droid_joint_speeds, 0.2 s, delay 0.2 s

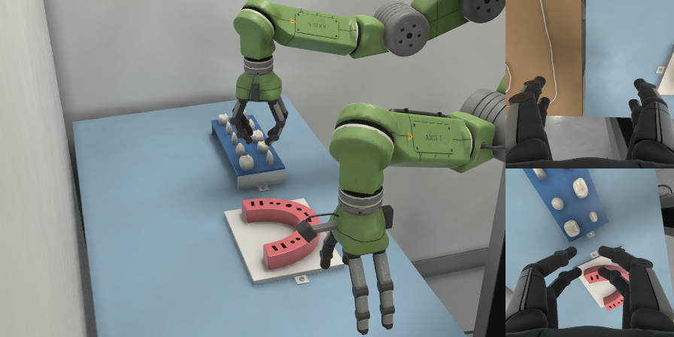R joints -7 -19 77 47 131 134 -25, 491 -149 965, 0 0 -100, -95 31 0, 31, tips 18 -26 146, 18 21 145, -18 21 145, -18 -21 145. L joints 30 -20 74 57 58 -145 126, 426 398 988, 0 0 -100, 14 -99 0, 126, tips 18 74 147, 18 -74 147, -18 -74 147, -18 74 147. Torso joints 802. Base. Camera 666 1193 1677, -10 -86 -51, -99 13 -2

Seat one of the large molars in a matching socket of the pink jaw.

[0.11, 0.19, -0.20, -0.15, 0.20, -0.32, -0.58, 0.69, 0.000, 0.000, 0.000, 0.000, 0.000, 0.000, 0.000, 0.000, 0.000, 0.000, 0.000, 0.000, 0.00, 0.00, 0.00, 0.00, 0.00, 0.00, 0.00, 0.00, 0.000, 0.000, 0.000, 0.000, 0.000, 0.000, 0.000, 0.000, 0.000, 0.000, 0.000, 0.000, 0.000, 0.000, 0.000, 0.00]
